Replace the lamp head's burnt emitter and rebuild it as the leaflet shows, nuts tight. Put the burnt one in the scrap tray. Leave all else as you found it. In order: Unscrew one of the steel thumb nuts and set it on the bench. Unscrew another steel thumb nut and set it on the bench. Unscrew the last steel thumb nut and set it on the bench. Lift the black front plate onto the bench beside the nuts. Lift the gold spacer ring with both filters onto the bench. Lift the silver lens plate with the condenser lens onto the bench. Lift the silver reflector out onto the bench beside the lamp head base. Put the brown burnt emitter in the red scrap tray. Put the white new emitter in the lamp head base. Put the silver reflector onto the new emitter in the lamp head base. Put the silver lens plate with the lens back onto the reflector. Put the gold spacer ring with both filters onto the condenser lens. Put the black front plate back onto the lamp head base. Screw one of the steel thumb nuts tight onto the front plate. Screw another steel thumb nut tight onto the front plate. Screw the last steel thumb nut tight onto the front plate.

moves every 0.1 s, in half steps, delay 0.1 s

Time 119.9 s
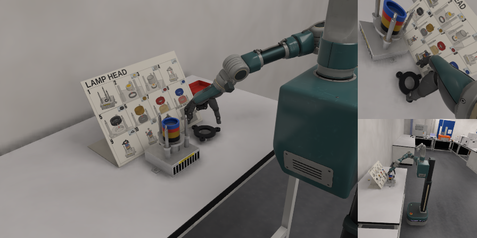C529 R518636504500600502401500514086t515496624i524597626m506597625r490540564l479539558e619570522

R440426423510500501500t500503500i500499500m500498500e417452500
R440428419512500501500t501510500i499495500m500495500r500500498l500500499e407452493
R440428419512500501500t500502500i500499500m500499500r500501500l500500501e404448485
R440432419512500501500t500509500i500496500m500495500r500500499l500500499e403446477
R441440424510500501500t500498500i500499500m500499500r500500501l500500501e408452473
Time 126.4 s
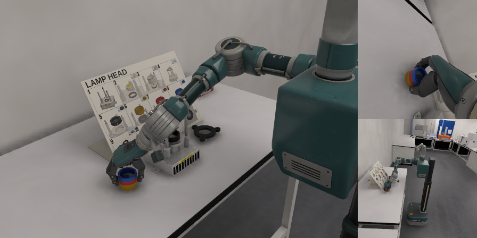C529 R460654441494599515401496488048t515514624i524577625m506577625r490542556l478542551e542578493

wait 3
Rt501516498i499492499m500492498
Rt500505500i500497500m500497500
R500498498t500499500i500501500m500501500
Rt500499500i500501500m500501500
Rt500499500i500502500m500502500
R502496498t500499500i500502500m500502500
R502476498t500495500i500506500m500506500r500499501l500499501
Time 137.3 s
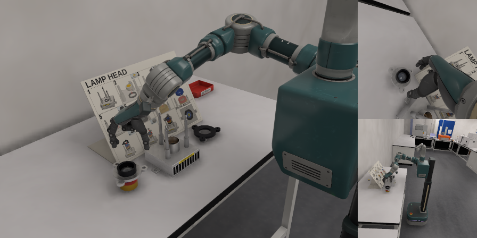C529 R467621447499600506402498521072t515502625i524590625m506589625r490540566l478539559e552557499

R570450564514492500500t500502500m500497500e578460547
R574458566514494500500t500502500
R574466566514494500500t500504500i500497500m500497500
R570474562512494499500t500501500i500499500m501500500
R557498552510496499500t500502500i500498500m500498500
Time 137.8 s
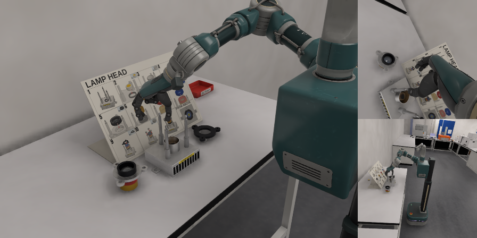C529 R485610464497598517401495515060t515509625i524584625m506584625r490540566l478539559e573550511

R541524537506498499500t500499500i500501500m500501500
R522554519504498500500e518522514
R509568507
R502576498
R502578496
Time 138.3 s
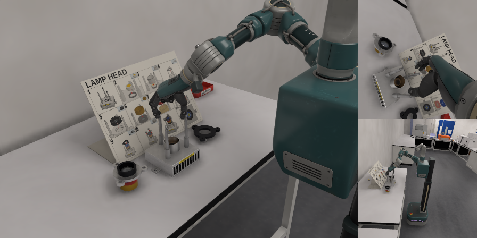C529 R492620472497598521401494512061t515509625i524584625m506585625r490540566l478539559e578557515

R502578498
R502576498
R500566498e486540502
R500552496e490528501
R500530496
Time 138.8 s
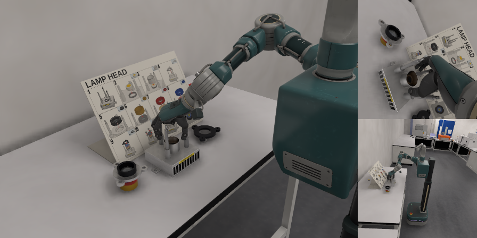C529 R492638472497598521401495512061t515509625i524585625m506585625r490540566l478539559e574567516

hold
hold
hold
R500500498t500504500i500495500m500495500
R500502498
Rt500504500i500495500m500495500
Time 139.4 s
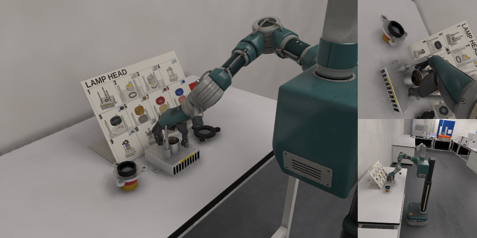C529 R492641472497598521401494512055t515511625i524581625m506581625r490540566l478539559e574569516

Rt500504500i500495500m500495500
Rt500504500i500495500m500495500
Rt500504500i500495500m500495500
Rt500501500i499500500m500499500
Rt500507499i499498500m500498499r500500499
Rt501513498i499495499m500495498r500500497l501501498
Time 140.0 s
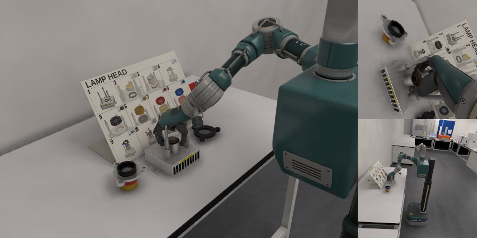C529 R492641472497598521401494512047t515514625i523576625m506576626r490540566l478539559e574569516

Rt501515498i500493499m500493498l501501497
Rt501513498r500500497
Rt500515498i499491499m500491498r500500497l501501498
Rl501501498
Ri499492499m500492498r500500497l500500498
R500498496t501515498l500500498
Rr500501497l500500498
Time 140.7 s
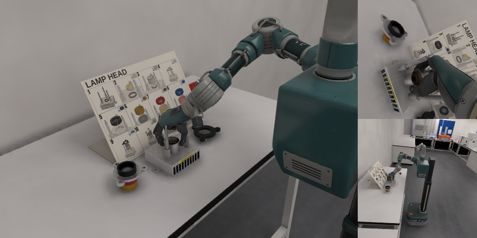C529 R492641472497598521401494512045t515515624i524575625m506575625r490540559l479540554e574569516

hold
Rr500501498l500501498
hold
R500486498
R500462498r500502499l500501499
R502436498
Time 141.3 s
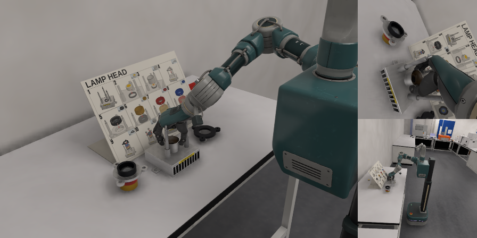C529 R492638472497598521401494512045t515515624i524575625m506575625r490542556l478542551e574567516

R502422496e513450494
R502418496e515446492
R500416496
R500416496
R500414496
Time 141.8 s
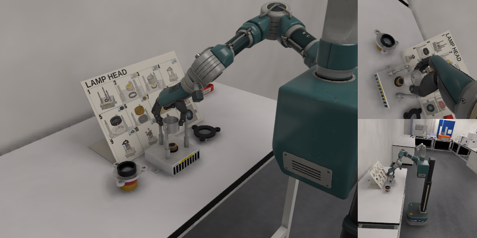C529 R492618472497598521401494512045t515515624i524575625m506575625r490543556l478542551e578555515

R500422486
R502436468e496458482
R505464441
R506496415
R506526399498500498500
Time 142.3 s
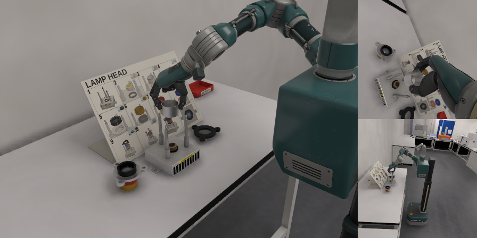C529 R493606462497598521401494513045t515515624i524575625m506575625r490543556l478542551e575546510

R507544392
R508558400e420512457
R508572416498500500500e427522458
R505586437e434540468
R503598457498500500500e443556479
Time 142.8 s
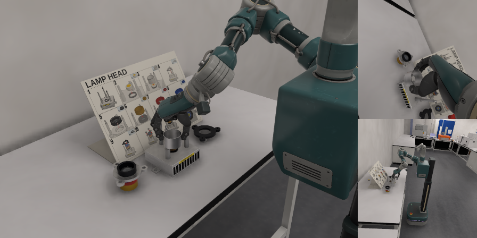C529 R495621440498598520401495513045t515515624i524575625m506575625r490543556l478542551e556550499

R503608473498500500500e454564487
R503612488498500500500e465574492
R501602494e473570495
R500580496e481556496
R500550498
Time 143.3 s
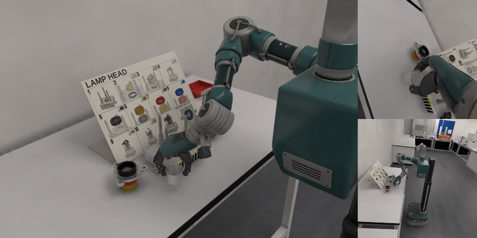C529 R495647436498598518401495513045t515515624i524575625m506575625r490543556l478542551e546566497

R502522498
hold
hold
hold
R500510500
R500520500498500500500
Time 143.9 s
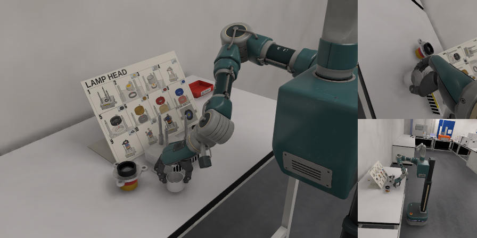C529 R495650436497598518401495513045t515515624i524575625m506575625r490543556l478542551e546569497

R500518498
hold
hold
R502500498
hold
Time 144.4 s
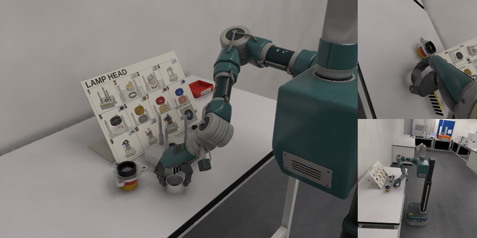C529 R495653436497598517401495513045t515515624i524575625m506575625r490543556l478542551e546571497

Rt501508499i500496499m500496499
R500498498t500499500i500499500m500499500
Ri500501500m500501500
Rt500499500i500502500m500502500
Rt500499500i500503500m500503500
Rt500498500i500503500m500503500
R502486498t500494500i500508500m500507500r500500503l501498503
R502460498t500496500r500499504l500499503
R500430504i500504500r500498507l501498506e517448504
